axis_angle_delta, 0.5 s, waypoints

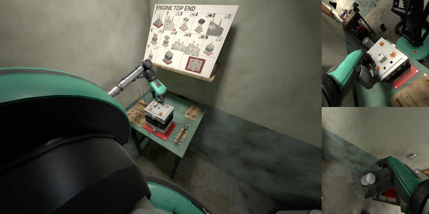R 378 -440 493, 0 0 -100, 100 0 0, 96, tips 15 -12 123, 21 106 124, 4 106 125, -13 107 122, -28 104 102. L 412 407 185, 1 0 -100, 1 100 0, 2, tips 18 -34 106, 18 -58 108, 7 -44 65, -10 -41 58, -21 -41 52. Base. Head 43 45. Camera 64 55 640, 51 48 -71, 68 -73 -1

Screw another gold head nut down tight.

right position: 0.0 0.1 0.0
left position: -0.1 -0.1 -0.2; rotation: 0.00 0.00 -1.00 18.9; gripper: 0.0; thumb: 0.0 -0.5 -0.2; index: 0.1 0.7 -0.3; middle: 0.0 -0.1 -0.2; ring: 0.0 -0.1 -0.1; little: 0.0 0.0 -0.1
base: 0.0 0.0 0.0
